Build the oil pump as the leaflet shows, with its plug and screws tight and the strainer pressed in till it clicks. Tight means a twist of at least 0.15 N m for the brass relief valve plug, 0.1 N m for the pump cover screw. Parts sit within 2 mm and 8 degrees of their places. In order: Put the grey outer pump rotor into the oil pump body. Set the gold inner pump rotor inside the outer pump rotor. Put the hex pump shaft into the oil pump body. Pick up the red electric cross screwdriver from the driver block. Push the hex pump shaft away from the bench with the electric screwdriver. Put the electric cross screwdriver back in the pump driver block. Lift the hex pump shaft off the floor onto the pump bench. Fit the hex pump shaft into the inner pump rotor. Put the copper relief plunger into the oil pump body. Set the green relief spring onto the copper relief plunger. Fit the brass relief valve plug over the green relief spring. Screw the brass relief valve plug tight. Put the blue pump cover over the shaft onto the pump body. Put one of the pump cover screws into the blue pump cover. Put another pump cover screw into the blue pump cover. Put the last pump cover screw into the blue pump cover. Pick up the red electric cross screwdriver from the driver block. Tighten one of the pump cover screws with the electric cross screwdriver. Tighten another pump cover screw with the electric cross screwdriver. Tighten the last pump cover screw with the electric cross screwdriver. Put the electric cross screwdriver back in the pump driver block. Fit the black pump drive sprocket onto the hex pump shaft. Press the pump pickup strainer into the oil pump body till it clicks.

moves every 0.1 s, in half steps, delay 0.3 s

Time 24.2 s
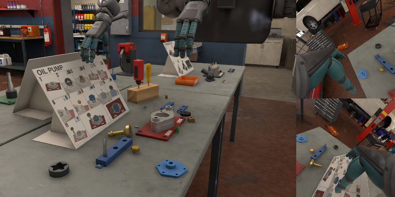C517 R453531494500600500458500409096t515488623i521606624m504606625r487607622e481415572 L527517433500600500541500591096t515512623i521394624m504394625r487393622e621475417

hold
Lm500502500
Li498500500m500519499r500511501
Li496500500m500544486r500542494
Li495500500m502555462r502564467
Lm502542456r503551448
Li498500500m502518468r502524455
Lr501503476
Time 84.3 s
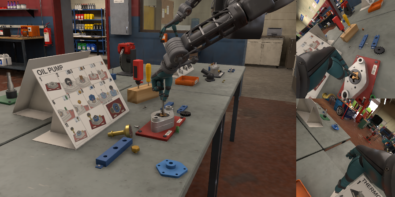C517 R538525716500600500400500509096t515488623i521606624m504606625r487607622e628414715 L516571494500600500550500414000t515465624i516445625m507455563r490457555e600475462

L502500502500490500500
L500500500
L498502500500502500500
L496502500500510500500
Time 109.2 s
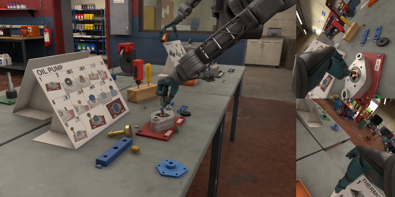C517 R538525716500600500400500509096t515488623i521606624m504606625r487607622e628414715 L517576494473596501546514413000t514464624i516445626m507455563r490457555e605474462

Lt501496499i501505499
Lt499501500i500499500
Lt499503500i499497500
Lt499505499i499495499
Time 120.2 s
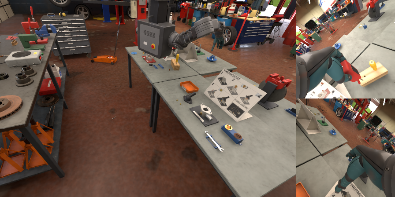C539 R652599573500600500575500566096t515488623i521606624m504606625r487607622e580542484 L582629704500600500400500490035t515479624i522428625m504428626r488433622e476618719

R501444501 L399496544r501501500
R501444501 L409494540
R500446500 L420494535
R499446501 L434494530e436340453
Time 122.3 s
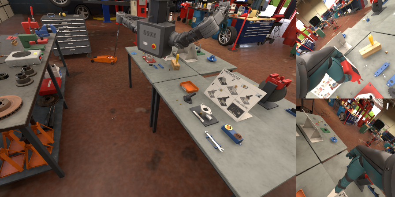C539 R652570586500600500570500572096t515488623i521606624m504606625r487607622e590542493 L528627727500600500402500482036t515479624i522429625m505428626r488435622e418568700

B509516562
B511518567
Lt505461485 B514519571
B516520575
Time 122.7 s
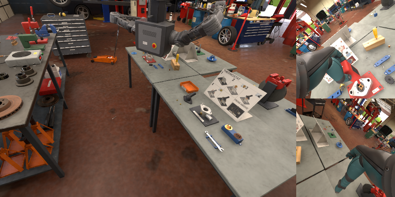C539 R650570611500600500559500581096t515488623i521606624m504606625r487607622e601542510 L508627733500600500405500469036t515479624i522429625m505428626r488435622e402568691

B518521579
B520521582
B523521585
B525521588
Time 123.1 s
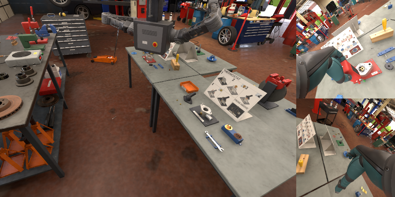C539 R642570646499600500542500591096t515488623i521606624m504606625r487607622e613542538 L479627738501600500413500451036t516479624i522428625m505428626r488435622e383568676

B527520590
L497498500500500503500 B529519591
B531517592
B533515593
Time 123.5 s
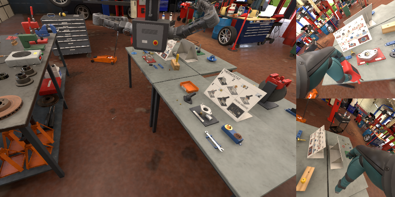C539 R625570687500600500520500598096t515488623i521606624m504606625r487607622e623542575 L445627739501600500427500432036t516479624i522428625m505428626r488435622e366568656

B533513593
B534511592
B534509591
B534506590
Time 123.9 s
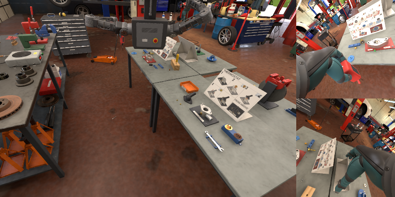C539 R598570729500600500494500600096t515488623i521606624m504606625r487607622e625542620 L411627733500600500447500415036t516479624i522428625m505428626r488435622e357568633

B532504589
L500498500 B531502586
B530500583
B528498580
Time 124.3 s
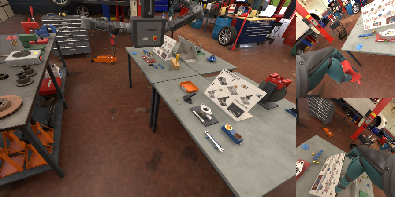C539 R565570764500600499469500595096t515488623i521606624m504606625r487607622e619542666 L383627720500600500470500405036t516479624i522428625m505428626r488435622e356568610

B526496577
B523496573
B521495569
B519495564
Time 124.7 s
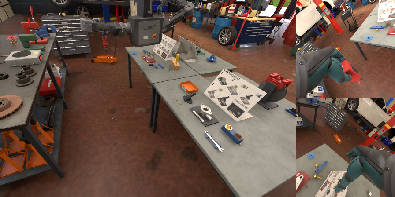C539 R531570789500600499448500585096t515488623i521606624m504606625r487607622e606542706 L364627704500600500493500400036t516479624i522428625m505428626r488435622e364568590

B516494559
B514494554
B512495548
B510495542
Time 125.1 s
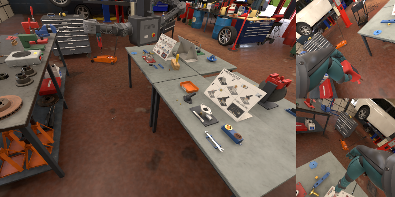C539 R501570803500600499432500573096t515488623i521606624m504606625r487607622e591542736 L354627686500600500513500401036t516479624i522428625m505428626r488436622e376568575

B508495536
B507496530
B506498524
B504498518
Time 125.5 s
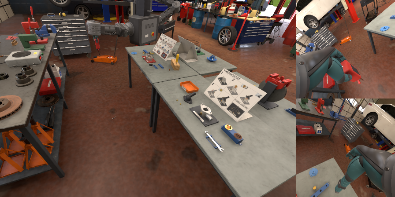C539 R482570808500600499424500564096t515488623i521606624m504606625r487607622e578542755 L351627675500600500525500403036t516479624i522428625m505428626r488436622e388568566

B502498511
hold
hold
hold
